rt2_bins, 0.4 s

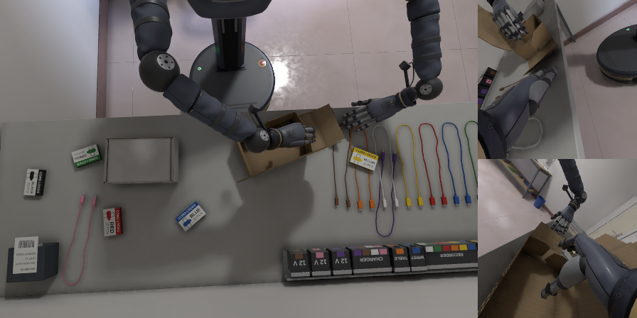R 523 178 884, 0 26 -96, -23 94 26, 96, tips 15 -12 123, 21 104 125, 4 106 126, -12 107 122, -28 103 103. L 443 488 803, -1 0 -100, -23 97 0, 29, tips 55 -104 74, 26 -143 97, 4 -153 102, -18 -145 98, -40 -123 85. Base. Camera 712 -41 1778, -14 2 -99, 9 100 1

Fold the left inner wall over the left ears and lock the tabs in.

0 121 151 124 134 141 131 0 128 128 128 128 128 128 128 128 128 128 128 128 128 128 128 128 128 127 128 128 128 178 129 128 128 128 128 128 128 128 128 128 128 128 128 128 128 128 128 128
